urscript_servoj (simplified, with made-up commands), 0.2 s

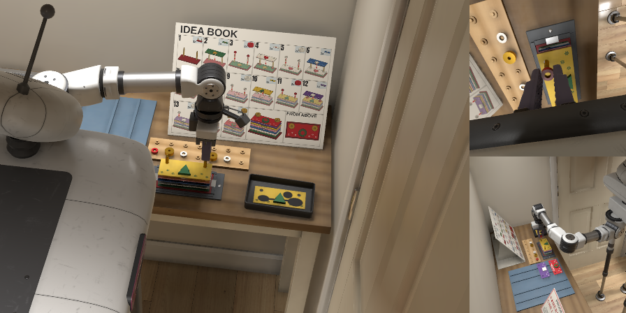R joints -19 99 83 103 80 95 6, 656 -269 104, 0 0 -100, -100 0 0, 17. Torso joints 552. Base. Camera -738 -356 1434, 72 1 -69, 8 -99 7
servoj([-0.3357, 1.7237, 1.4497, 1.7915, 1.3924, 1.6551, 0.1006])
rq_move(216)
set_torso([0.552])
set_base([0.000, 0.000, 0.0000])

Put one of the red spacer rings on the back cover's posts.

servoj([-0.3370, 1.7099, 1.4666, 1.7988, 1.4088, 1.6405, 0.0981])
rq_move(231)
